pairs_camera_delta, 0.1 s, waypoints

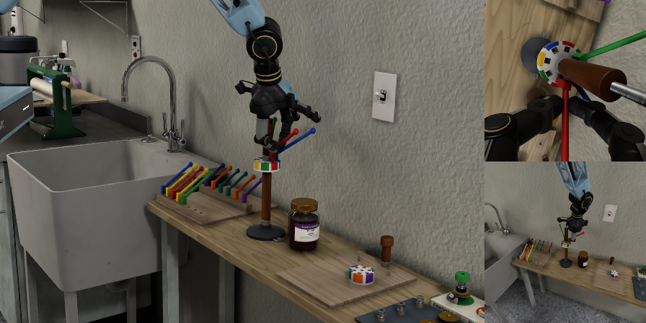R 87 -43 1599, 14 82 55, 64 -50 59, 1, tips 0 -13 175, 30 118 163, 0 11 177, -30 126 155. Camera 612, 1 -97 -25

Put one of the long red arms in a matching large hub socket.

position x=+0 y=+1 z=+1 rotation rx=+0.0 ry=-0.1 rz=+0.0 grip=-1 thumb thumb_x=+0 thumb_y=+23 thumb_z=-12 index index_x=+0 index_y=+0 index_z=+0 middle middle_x=+0 middle_y=-37 middle_z=-22 ring ring_x=+0 ring_y=-1 ring_z=+2
